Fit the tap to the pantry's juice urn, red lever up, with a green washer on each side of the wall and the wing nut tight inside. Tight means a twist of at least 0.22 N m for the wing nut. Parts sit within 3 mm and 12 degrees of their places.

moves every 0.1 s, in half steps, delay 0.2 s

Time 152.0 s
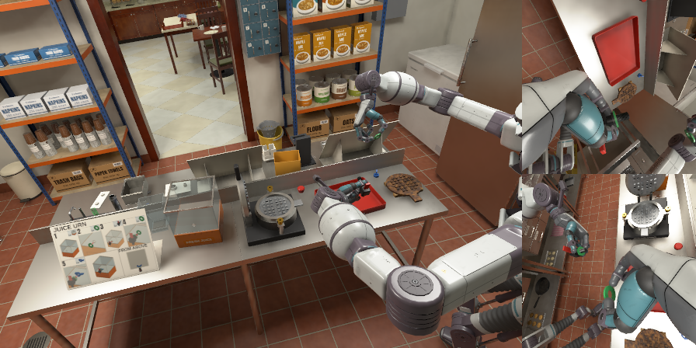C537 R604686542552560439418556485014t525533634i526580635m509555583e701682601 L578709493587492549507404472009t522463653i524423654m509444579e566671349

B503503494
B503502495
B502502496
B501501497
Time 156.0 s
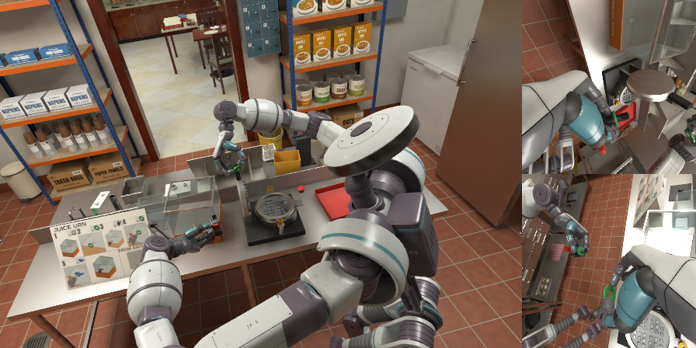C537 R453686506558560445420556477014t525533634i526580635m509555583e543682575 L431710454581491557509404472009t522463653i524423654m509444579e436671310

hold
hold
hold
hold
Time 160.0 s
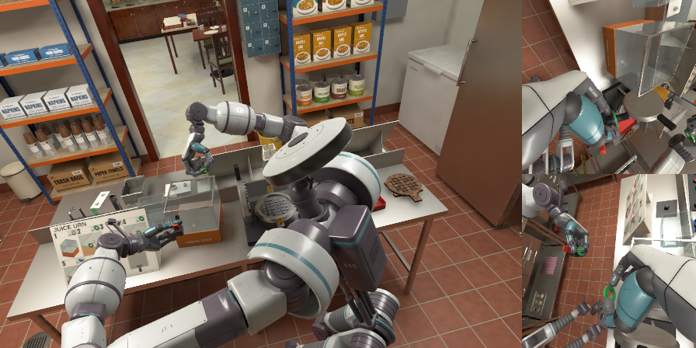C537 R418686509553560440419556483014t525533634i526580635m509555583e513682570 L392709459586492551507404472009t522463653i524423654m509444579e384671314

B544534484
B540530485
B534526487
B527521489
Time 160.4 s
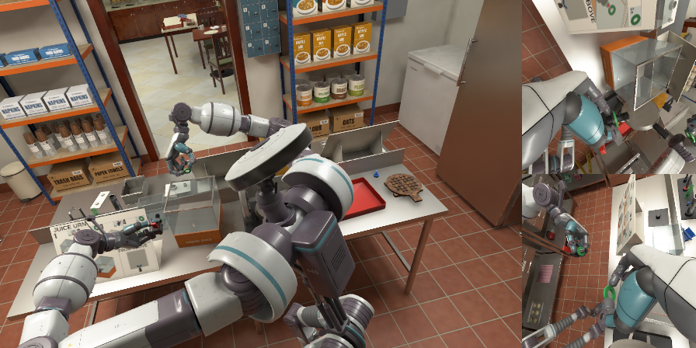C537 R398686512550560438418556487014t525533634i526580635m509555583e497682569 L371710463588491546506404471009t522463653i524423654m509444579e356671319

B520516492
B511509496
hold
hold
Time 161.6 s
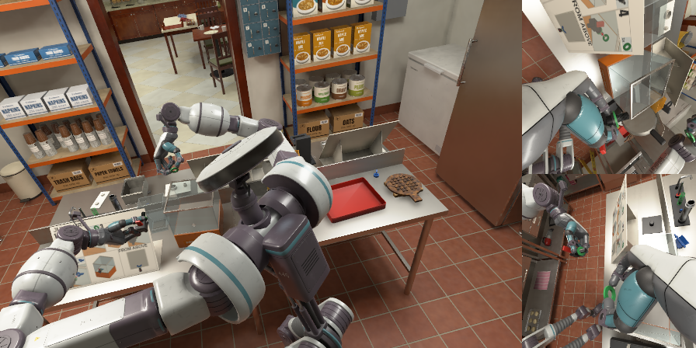C537 R386686515548560436418556490014t525533634i526580635m509555583e487682568 L357710467590491544505404471009t522463653i524423654m509444579e337671324

hold
hold
hold
hold
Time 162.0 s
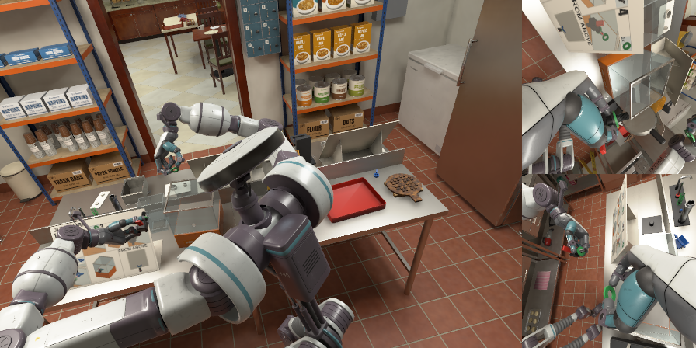C537 R387686515548560436418556490014t525533634i526580635m509555583e487682568 L357709467590492543505404471009t522463653i524423654m509444579e337671324

hold
Re507476504
Re517454507
Re523442506
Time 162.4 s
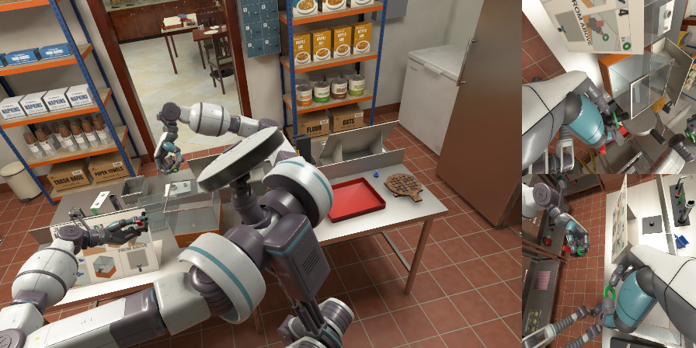C537 R387686515548560436418556490014t525533634i526580635m509555583e487682568 L357709467590491543505404471009t522463653i524423654m509444579e337671324

Re517442505
Re518444503
Re516448502
Re515444500
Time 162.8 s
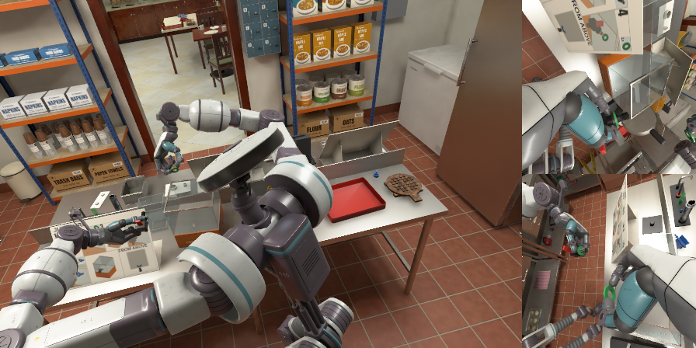C537 R387686515549560436418556490014t525533634i526580635m509555583e490672569 L357709467590491543505404471009t522463653i524423654m509444579e337671324

Re517444498
Re516440496
Re510444494
Re512444493
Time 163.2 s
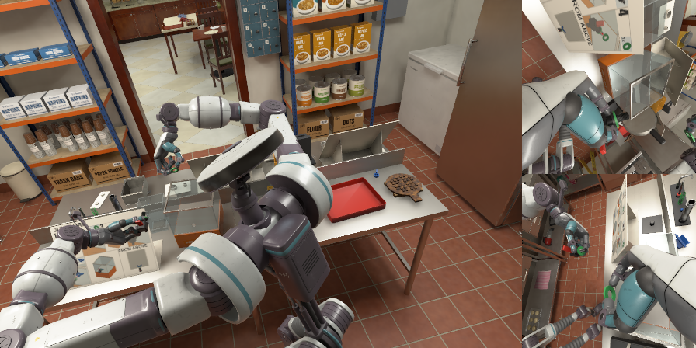C537 R387686515549560436418556490014t525533634i526580635m509555583e493661569 L357709467590491543505404471009t522463653i524423654m509444579e337671324

R500500500e506444491
Re509442490
Re507446489
Re506442487 Le500492500
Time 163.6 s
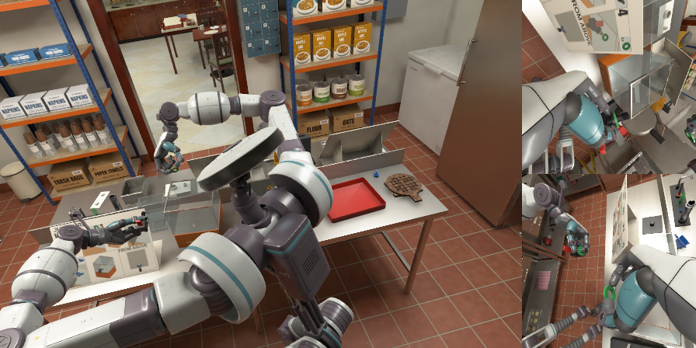C537 R387686515548560436418556490014t525533634i526580635m509555583e495649568 L357709467590491543505404471009t522463653i524423654m509444579e338670324

Re502444484 Le500502500
Re499458487
hold
hold
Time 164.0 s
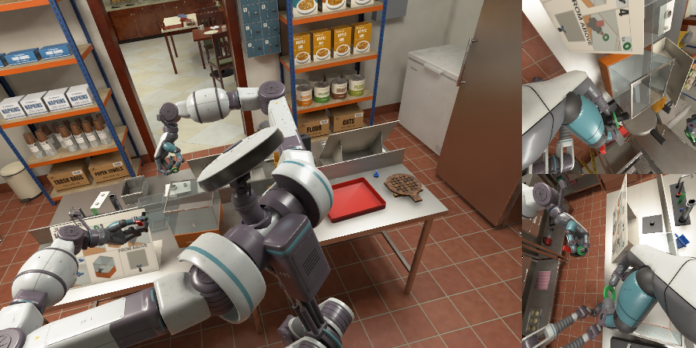C537 R387686515548560436418556490014t525533634i526580635m509555583e496639565 L357710467590491543505404471009t522463653i524423654m509444579e337670324

hold
hold
hold
hold
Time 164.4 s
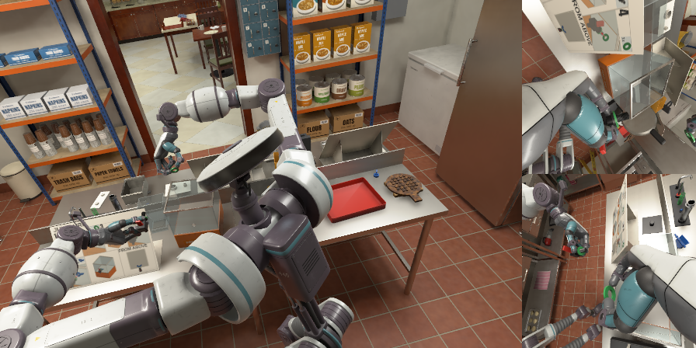C537 R387686515548560436418556490014t525533634i526580635m509555583e496636564 L357709467590491544505404471009t522463653i524423654m509444579e337671324

R506542508500502500500 L524530504496502499500
R512586518e513534512 L549560509492502500500
R517616523500504500500e517544515 L567580514488504499500
R515612521500504500500e513544514 L565574513488504499500e491512525
R513610512500504500500e510546511 L564574509488504499500e491508527
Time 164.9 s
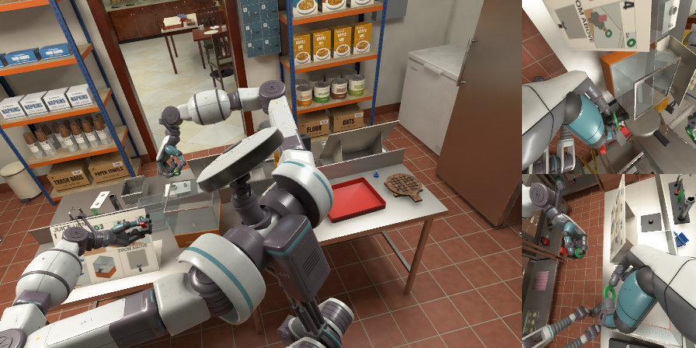C537 R388694516548560436417556491014t525533634i526580635m509555583e497639566 L362715468590492543504404474009t522463653i524423654m509444579e337672325

R510610503e499544510 L562574506488502499500e492514529
R505608495e494542509 L564576507488502499500e491520535
R502604494e490540506 L561574510490502499500e490518539
R503604495e488542505 L560578516488504499500e487520548
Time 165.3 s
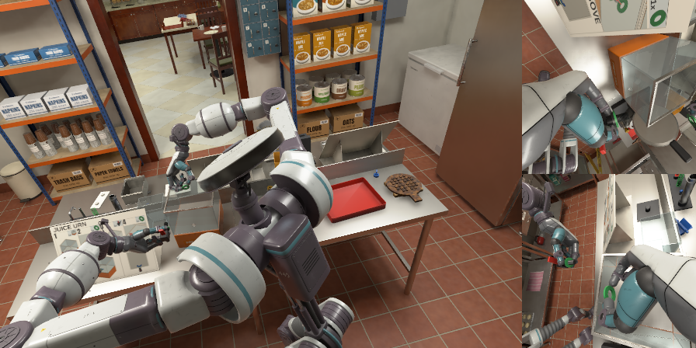C537 R391717519547559434418556492014t525533634i526580635m509555583e499648568 L375731470591495541502402482009t522463653i524423654m509444579e335676331

R501594496e486538505 L555574525488504499500e487522557
R501582496e487534503 L547568533488502499500e488522567
R502576494e487532503 L537562539488502499500e489520572
R500562494e489526501 L524548544487502501500e491512574
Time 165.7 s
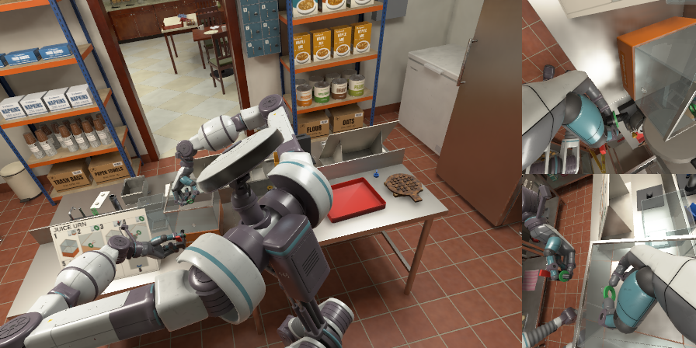C537 R391737518547560435418556492014t525533634i526580635m509555583e496656569 L387746473592496539501401489009t522463653i524423654m509444579e333680340

R501558496e489526501 L512538547485500500500e492504577
R501554496e494522500 L504526547485500500500
R501550498 L501518542485500500500
R501532498 L499510527
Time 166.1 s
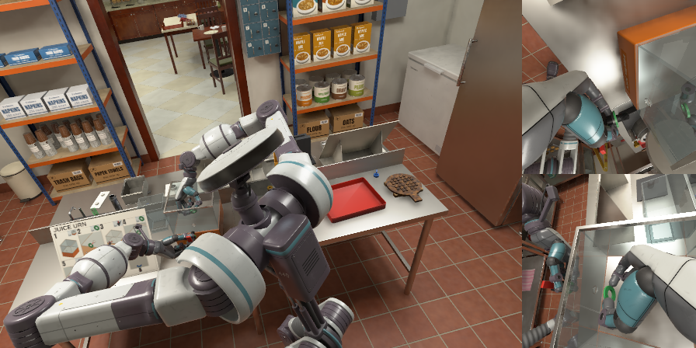C537 R391751517547560435418556492014t525533634i526580635m509555583e493663569 L392757482592499538499400498009t522463653i524423654m509444579e331683355

L499504510496498501500
hold
hold
hold
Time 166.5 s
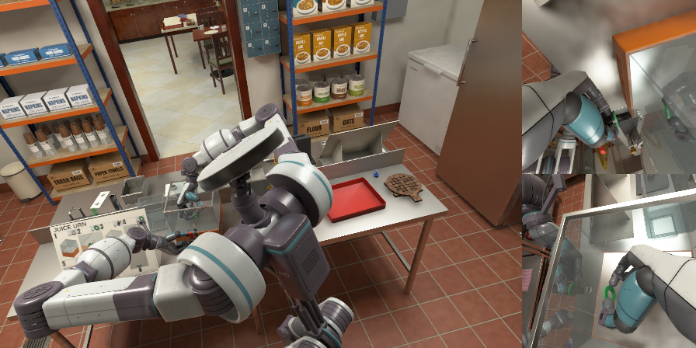C537 R391758517546560434417556492014t525533634i526580635m509555583e492666569 L392760488592501538499400505009t522463653i524423654m509444579e330683364

hold
hold
R501500502
hold
